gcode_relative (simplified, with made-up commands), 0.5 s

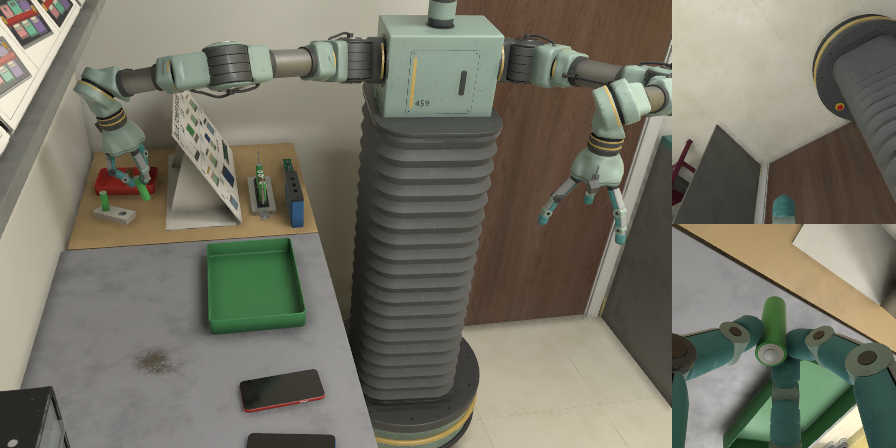R 208 -714 182, -11 23 -97, -16 96 25, 10, tips 0 -22 148, 6 5 146, -7 5 146. L 534 197 258, 0 0 -100, 0 -100 0, 142, tips 0 82 147, 71 -41 147, -71 -41 147. Base. Camera 1563 -412 929, -83 10 -54, 9 100 3

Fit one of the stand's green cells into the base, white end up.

T1 G91 G1 X28.4 Y95.3 Z20.5 A-8.4 B-3.0 C6.2 S0.0
T2 G91 G1 X0.3 Y0.5 Z-0.2
